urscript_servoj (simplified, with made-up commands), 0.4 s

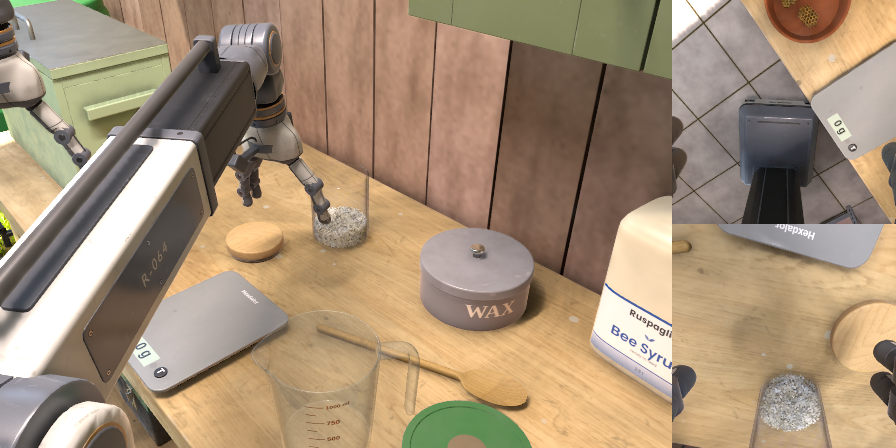R joints 14 98 143 -5 -90 -70, 619 -330 143, 10 -11 -99, 57 82 -3, 118, tips 0 -68 146, 12 67 147, -12 67 147. L joints -21 111 125 0 -111 111, 524 -15 263, 0 0 -100, 0 -100 0, 126, tips 0 75 145, 12 -74 147, -12 -74 147. Torso joints 681. Camera -200 -389 619, 85 -2 -53, -3 -100 -3
right: servoj([0.2396, 1.7037, 0.143, -0.0819, -1.5753, -1.2139])
right: rq_move(16)
right: set_thumb([0.000, -0.068, 0.146])
right: set_index([0.012, 0.067, 0.147])
right: set_middle([-0.012, 0.067, 0.147])
left: servoj([-0.3717, 1.9423, 0.125, -0.0009, -1.9430, 1.9417])
left: rq_move(0)
left: set_thumb([0.000, 0.075, 0.145])
left: set_index([0.012, -0.074, 0.147])
left: set_middle([-0.012, -0.074, 0.147])
set_torso([0.681])

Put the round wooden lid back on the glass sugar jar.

right: servoj([0.1115, 1.6257, 0.186, -0.1346, -1.4755, -0.8880])
right: set_thumb([0.000, -0.068, 0.145])
